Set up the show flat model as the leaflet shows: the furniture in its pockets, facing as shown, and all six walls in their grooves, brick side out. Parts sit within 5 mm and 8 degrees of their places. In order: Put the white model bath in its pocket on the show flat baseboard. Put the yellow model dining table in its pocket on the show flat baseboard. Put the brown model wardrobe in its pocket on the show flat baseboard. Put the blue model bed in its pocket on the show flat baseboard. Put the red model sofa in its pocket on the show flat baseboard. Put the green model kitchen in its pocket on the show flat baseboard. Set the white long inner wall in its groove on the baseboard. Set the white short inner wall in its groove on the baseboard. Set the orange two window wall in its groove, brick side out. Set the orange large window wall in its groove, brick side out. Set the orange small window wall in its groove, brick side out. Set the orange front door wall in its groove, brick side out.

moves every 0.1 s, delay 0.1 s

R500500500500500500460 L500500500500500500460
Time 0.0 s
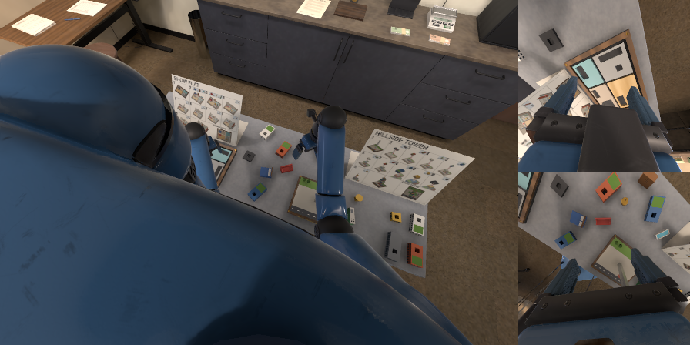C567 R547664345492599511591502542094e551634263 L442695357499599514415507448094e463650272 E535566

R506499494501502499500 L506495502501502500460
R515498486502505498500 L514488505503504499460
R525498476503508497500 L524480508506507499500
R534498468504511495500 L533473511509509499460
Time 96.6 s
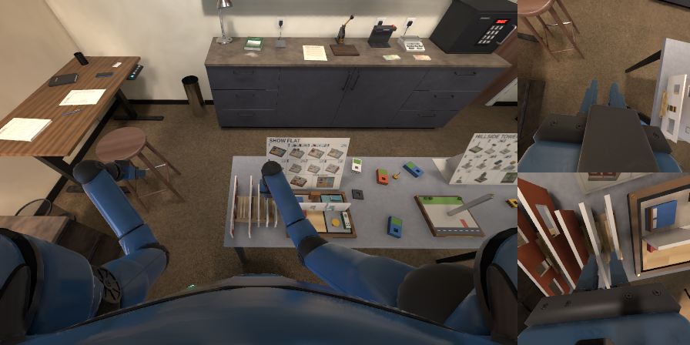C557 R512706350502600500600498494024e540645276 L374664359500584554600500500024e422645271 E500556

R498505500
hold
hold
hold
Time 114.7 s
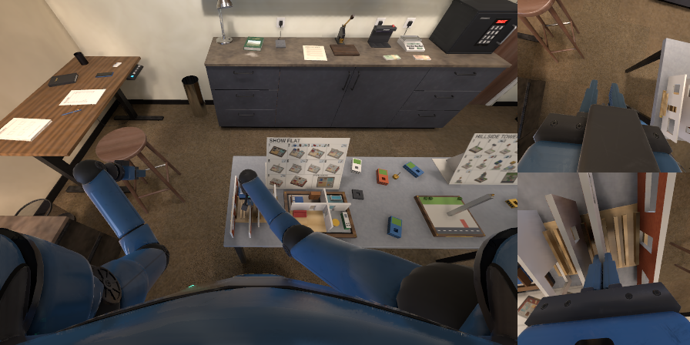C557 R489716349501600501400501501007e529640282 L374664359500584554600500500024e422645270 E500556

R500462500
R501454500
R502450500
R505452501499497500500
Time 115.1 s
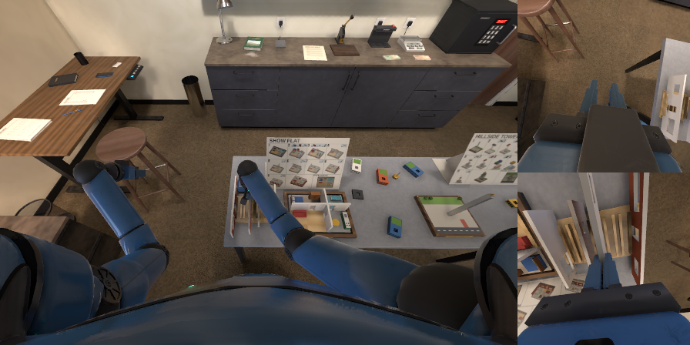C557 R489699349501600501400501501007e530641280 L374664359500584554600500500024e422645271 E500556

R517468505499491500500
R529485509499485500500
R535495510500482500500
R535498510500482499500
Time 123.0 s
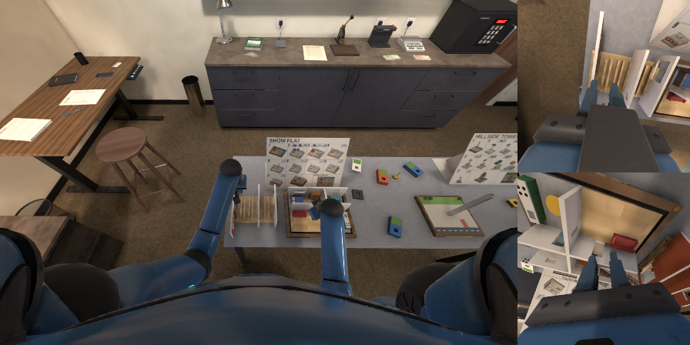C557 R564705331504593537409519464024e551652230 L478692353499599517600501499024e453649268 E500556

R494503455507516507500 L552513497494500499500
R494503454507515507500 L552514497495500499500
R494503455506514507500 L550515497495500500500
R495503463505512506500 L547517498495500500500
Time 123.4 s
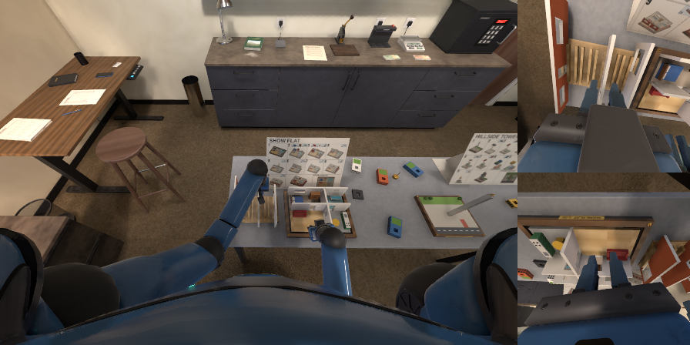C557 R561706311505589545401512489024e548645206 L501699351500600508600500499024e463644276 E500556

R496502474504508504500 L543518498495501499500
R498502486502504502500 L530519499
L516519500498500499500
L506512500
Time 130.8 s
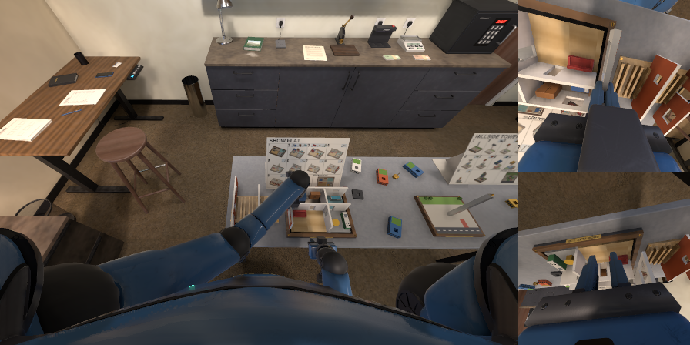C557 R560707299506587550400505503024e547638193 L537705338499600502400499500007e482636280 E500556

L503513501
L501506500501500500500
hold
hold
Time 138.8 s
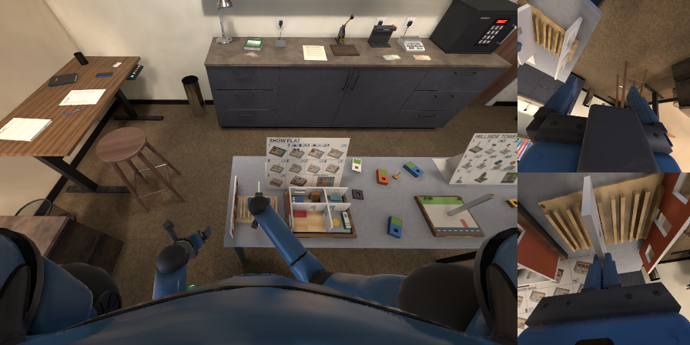C557 R499706347500587549400499501007e546652253 L439685299494587550410517460094e451636191 E500556

R509454500
R527470498
R544487497
R552496496
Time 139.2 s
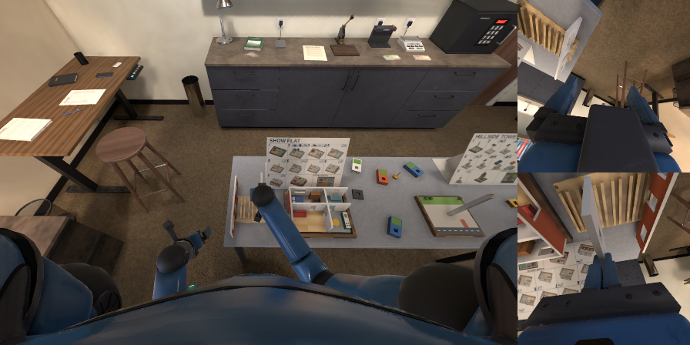C557 R505687347500587549400499501007e547652252 L439685299494587550410517460094e451636191 E500556

R554499496
R554500495
R552500496501500499500
R551500496
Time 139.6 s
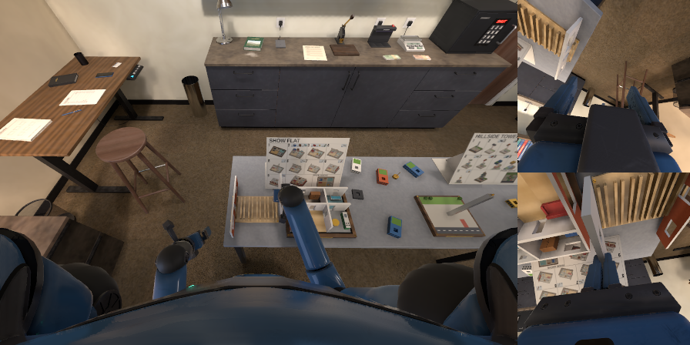C557 R531687345499587549400499501007e553653240 L438685299494587550410517460094e451636191 E500556

R552500496
R552500496
R553500496
R553500496501501499500
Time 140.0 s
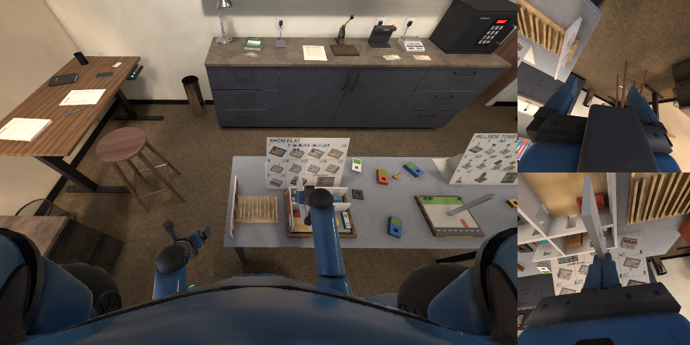C557 R551687343500587550400499500007e553652236 L439685299494587550410517460094e451636191 E500556

R553500496
R552500496
R552500496
R552500496
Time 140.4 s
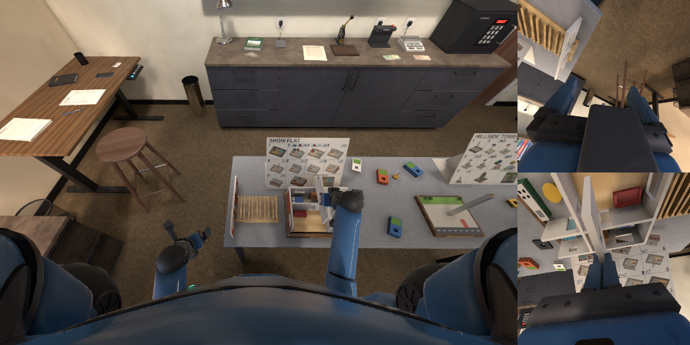C557 R575687341500586551400500501007e551653237 L439685299494587550410517460094e451636191 E500556

R553500496500500500500
R553500497
R552500496
R552500496
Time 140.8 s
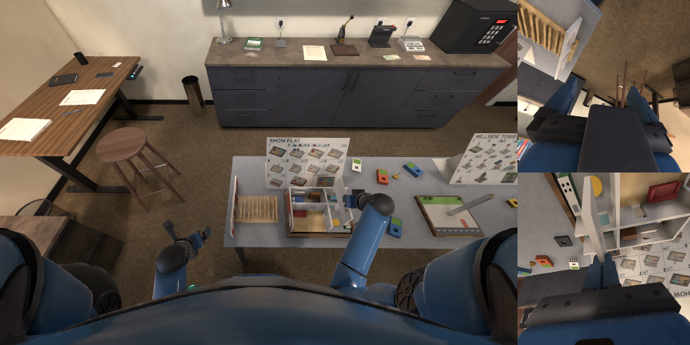C557 R601687339500586551400499500007e556653247 L439685299494587550410517460094e451636191 E500556

R548503497501501499500
R530517498
R511531500
R498538501
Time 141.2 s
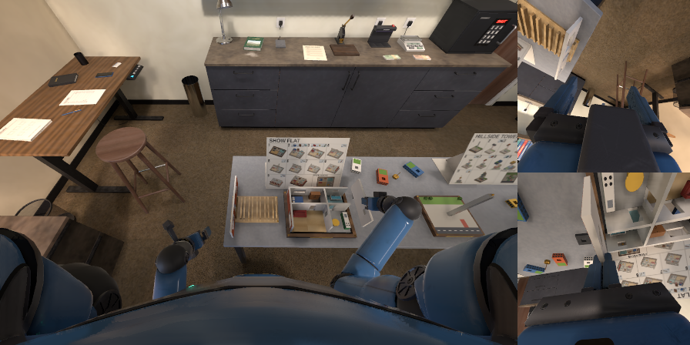C557 R618692338500586552400500501007e561652251 L438685299494587550410517460094e450636191 E500556

R491539502
R490532502500500500500
R493523501
R496513500
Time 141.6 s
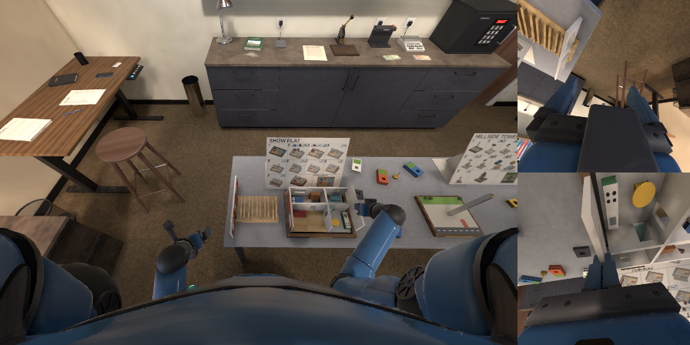C557 R616706339501586552400500501007e560652250 L439685299494587550410517460094e451636191 E500556

R499506500
R500502500
hold
hold
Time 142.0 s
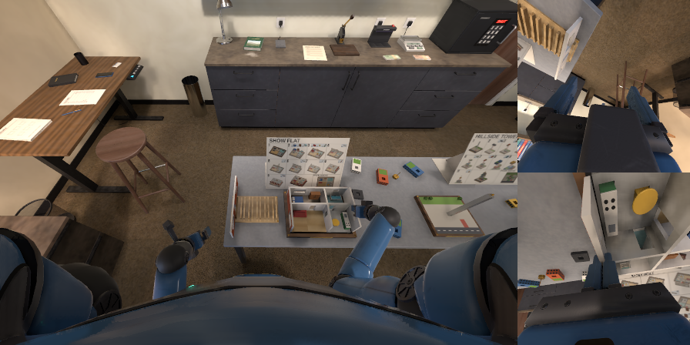C557 R615710339501586552400500501007e560652250 L439685299494587550410517460094e451636191 E500556

R499499501
R499500502
hold
R500501501
R500502500
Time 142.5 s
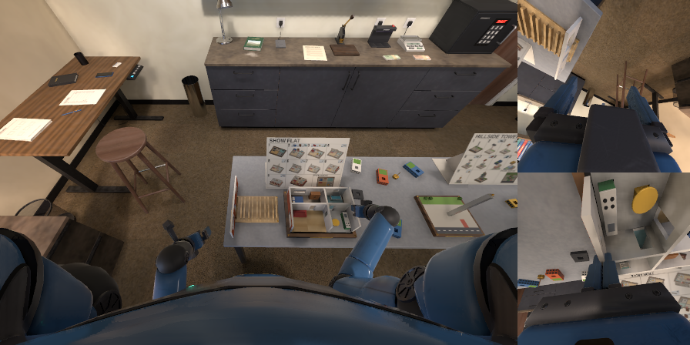C557 R614710339501586552400500501007e560652250 L439685299494587550410517460094e451636191 E500556

R500502500
R500502500
R500502500
R500502499
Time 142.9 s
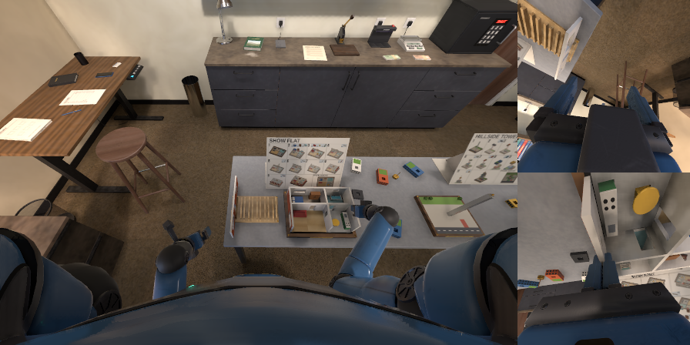C557 R614711339501586552400500501007e560652251 L439685299494587550410517460094e451636191 E500556

R500503500
R500504500
R500504501499500500500
R500504501
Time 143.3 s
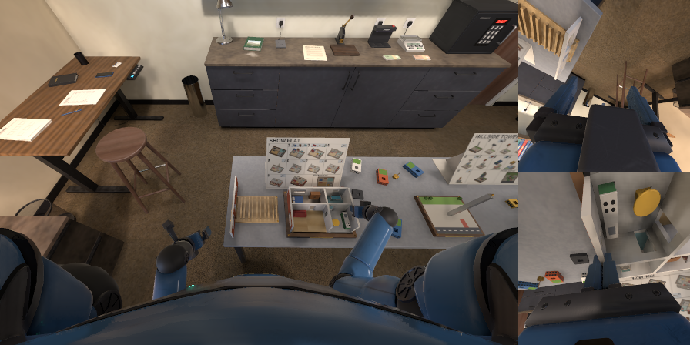C557 R614713339500586552400500501007e560652251 L439685299494587550410517460094e451636191 E500556

R500504500499500500500
R500504500499500499500
R500504501
hold
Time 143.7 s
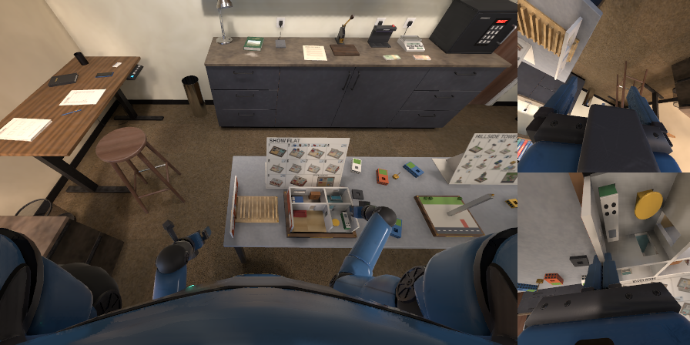C557 R614715340501587550400500501007e561652252 L439685299494587550410517460094e451636191 E500556

hold
R500502500500500500500
hold
R500500500
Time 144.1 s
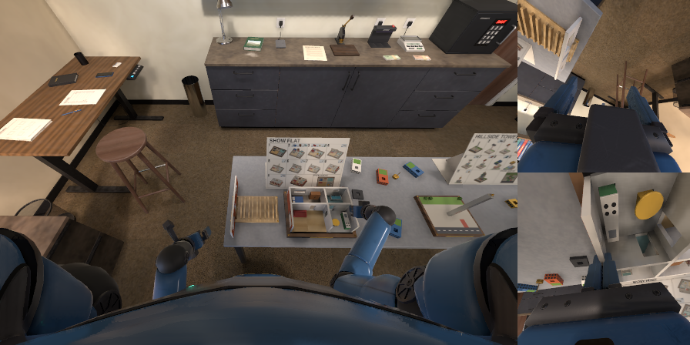C557 R614715340501587549400500501007e561652252 L439685299494587550410517460094e451636191 E500556

hold
hold
hold
R501500500500500500511
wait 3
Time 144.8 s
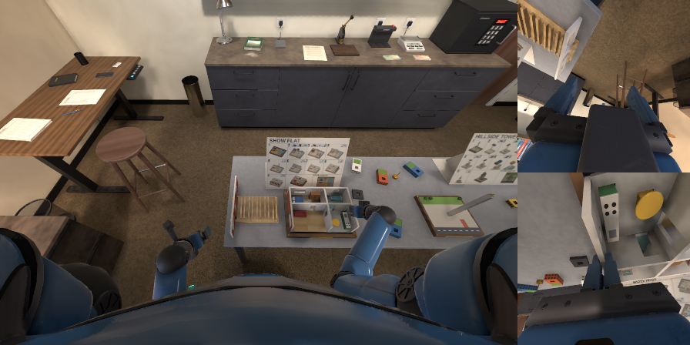C557 R615715340501587549400500501018e561652252 L439685299494587550410517460094e451636191 E500556

hold
R499490500
R498478500
R494465500
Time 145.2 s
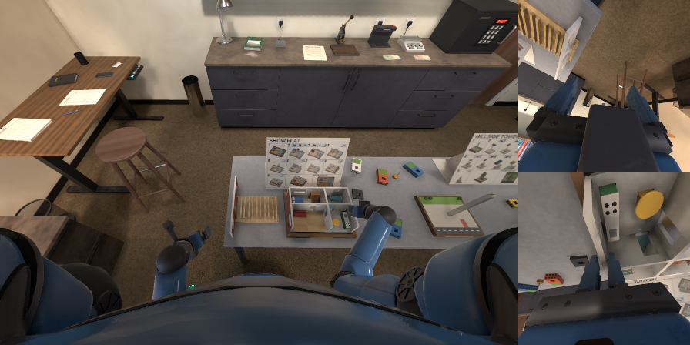C557 R614713340501587549400500501018e561652252 L439685299494587550410517460094e451636191 E500556

R489456500500500500506
R478456502
R465462503
R454474503
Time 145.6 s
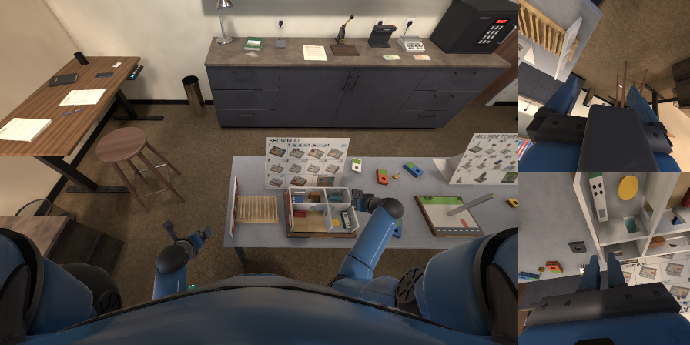C557 R609696340501587549400501501018e558652249 L439685299494587550410517460094e451636191 E500556

R448487504
R446497504
R445502504
R445505504
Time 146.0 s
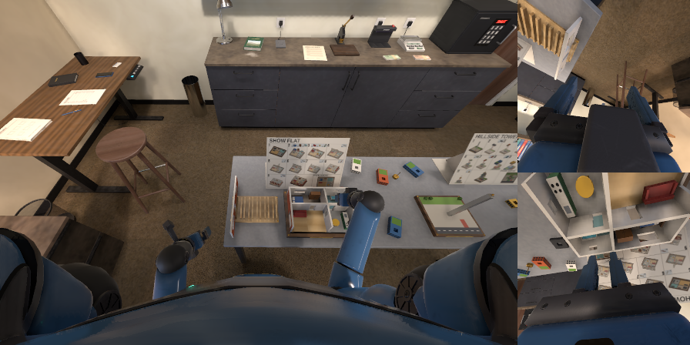C557 R587689342501587549400501502024e553653242 L439685299494587550410517460094e451636191 E500556

R445506504
R445506504500499501500
R445506504
R445506504
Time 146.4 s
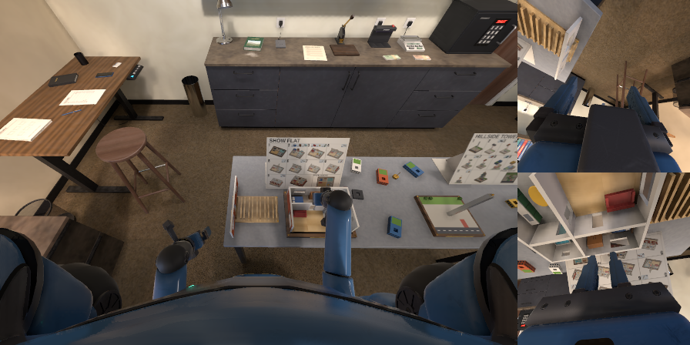C557 R563691344501587549400501501024e552653236 L439685299494587550410517460094e451636191 E500556

R445506504
R445506504499500500500
R445505504
R445506504
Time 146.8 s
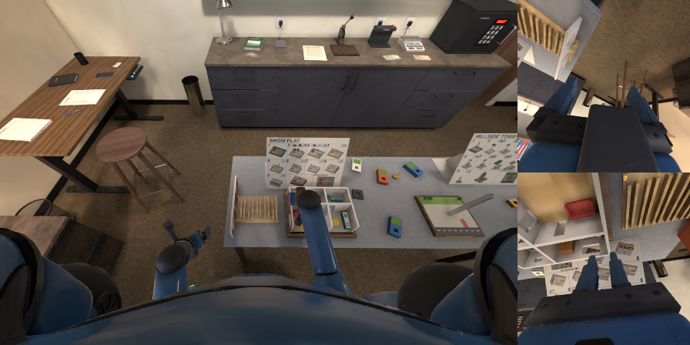C557 R536694345502588548400501502024e553653241 L439685299494587550410517460094e451636191 E500556

R445506504
R445505504
R445505504
R446506504
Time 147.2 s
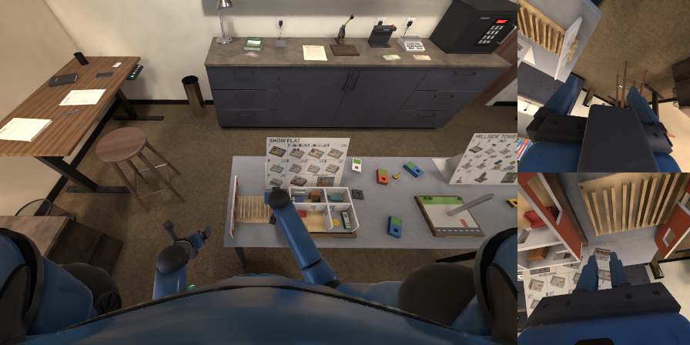C557 R514696347502587548400501502024e550653248 L439685299494587550410517460094e451636191 E500556

R446506504
R446506504
R447507504
R450509503
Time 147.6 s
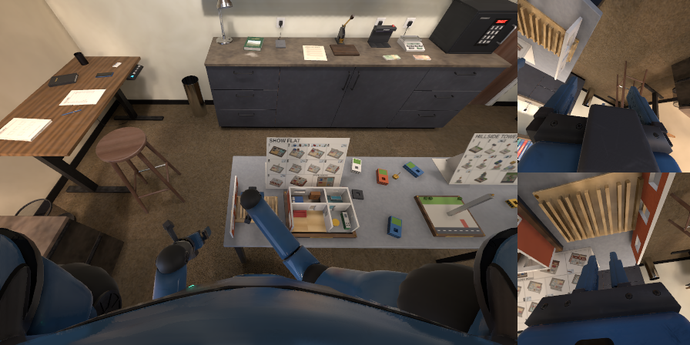C557 R487700349502587548400501502024e537649261 L439685299494587550410517460094e451636191 E500556

R452511503499499501500
R464515502
R479517501
R492512500
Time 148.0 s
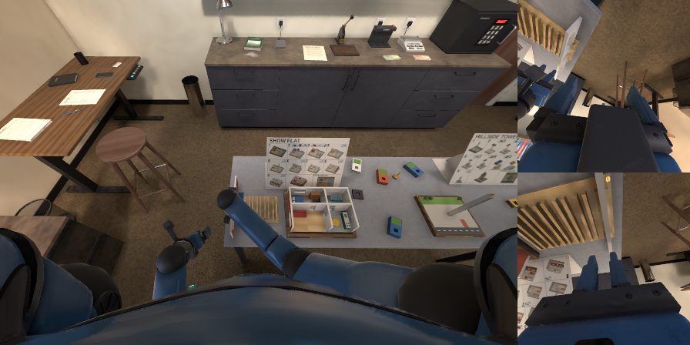C557 R471705350501588548400501501024e527646267 L439685299494587550410517460094e451636191 E500556

R498504500
hold
hold
R501509500
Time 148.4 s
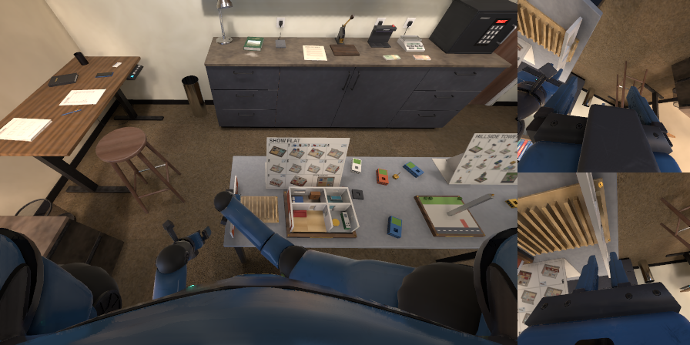C557 R468708350501588548400500501024e525645268 L439685299494587550410517460094e451636191 E500556

R500518501
R500519501
R500515501
R501509500
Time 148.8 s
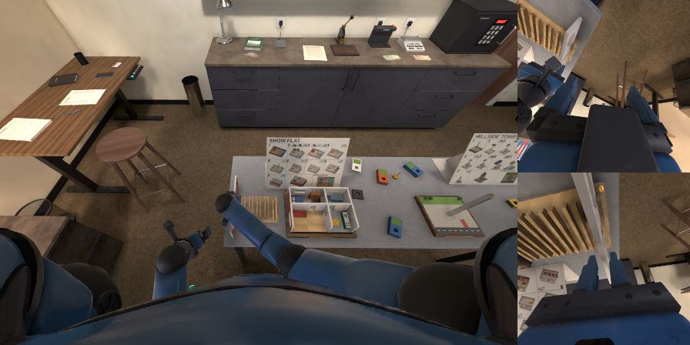C557 R468714351501588548400500501024e525644269 L439685299494587550410517460094e451636191 E500556

hold
hold
R499499499500500500476
hold
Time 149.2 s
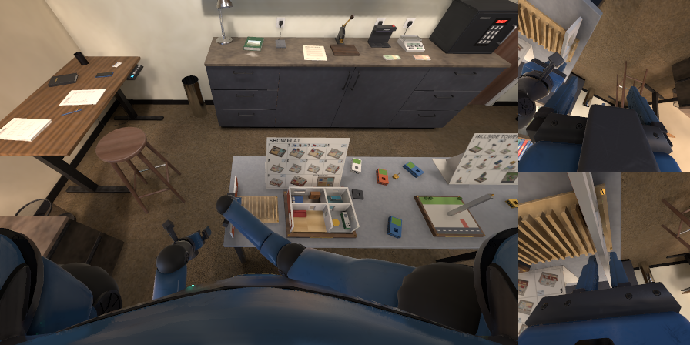C557 R468716351501588548400500501024e524644270 L439685299494587550410517460094e451636191 E500556

R500500500
hold
hold
hold
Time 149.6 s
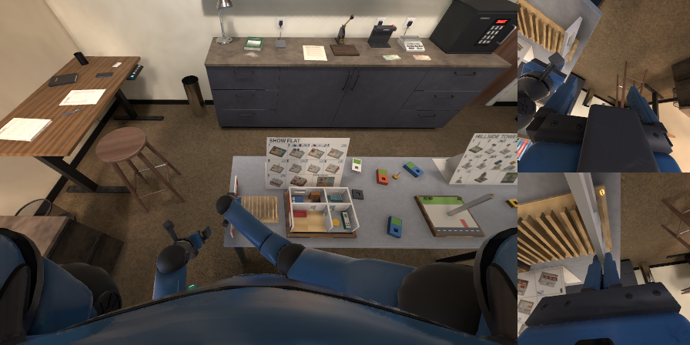C557 R468716351501588548400500501008e524644270 L439685299494587550410517460094e451636191 E500556

hold
hold
R500488500
R501474499
R503462497500502500500
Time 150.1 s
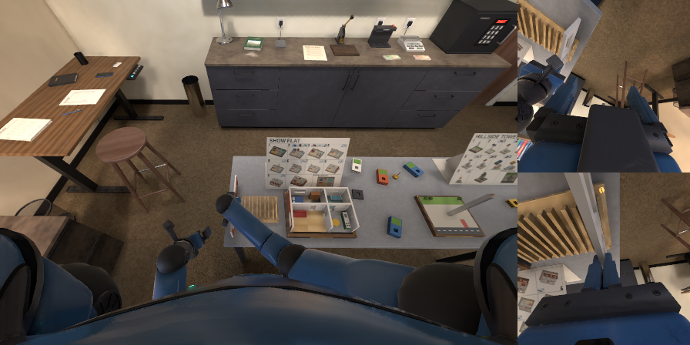C557 R468713351500588548400500501007e525644269 L439685299494587550410517460094e451636191 E500556

R507454494500503500500
R514453487500506500500
R522458479500509500500
R530470472500512499500
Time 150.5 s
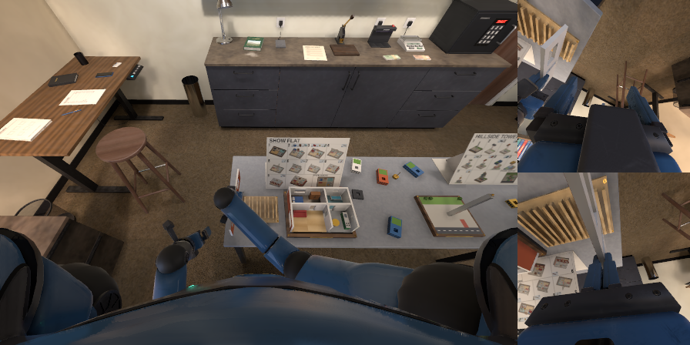C557 R474691345504588547400499509007e531648263 L439685299494587550410517460094e451636191 E500556

R536482467500515499500
R539491464500516500500
R541497463500517500500
R544500465499518499500
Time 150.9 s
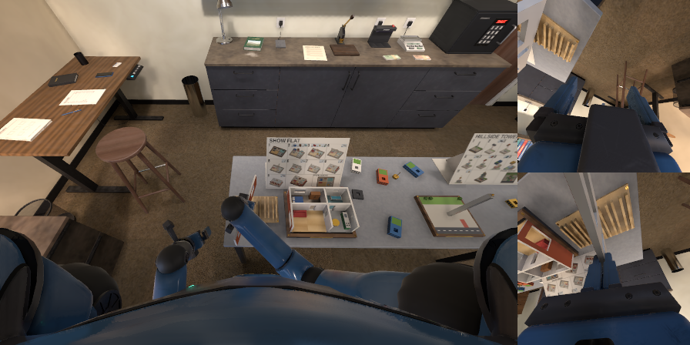C557 R488686331513588546404499529007e539651255 L439685299494587550410517460094e451636191 E500556

R545501468499519499500
R546501472500519500500
R546500475500519500500
R546500479500519499500
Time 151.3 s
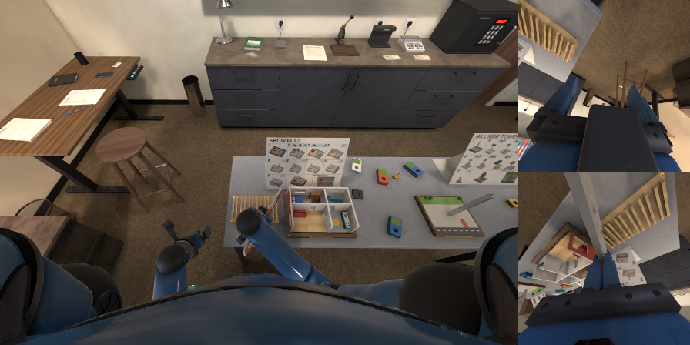C557 R508686318525588540416499554007e551653245 L439685299494587550410517460094e451636191 E500556

R546500481499519499500
R546500484499519500500
R545500487500519500500
R545500489500519499500
